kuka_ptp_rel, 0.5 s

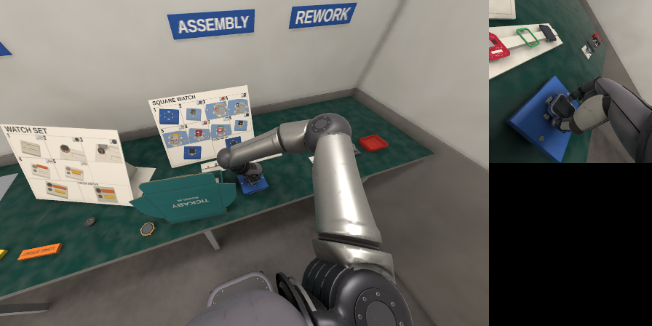R joints 108 29 46 99 -94 -89 155, 476 -184 41, -2 -2 -100, 1 -100 2, 23, tips 13 13 104, 13 60 106, 5 38 52, -8 36 46. Torso joints 798. Base. Head -19 51. Camera 123 -26 615, 60 -20 -78, -32 -95 0

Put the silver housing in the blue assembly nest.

PTP_REL {A1 -1.07, A2 -0.69, A3 -0.32, A4 -0.94, A5 -0.04, A6 0.56, A7 0.63}
GRIP(8.5)
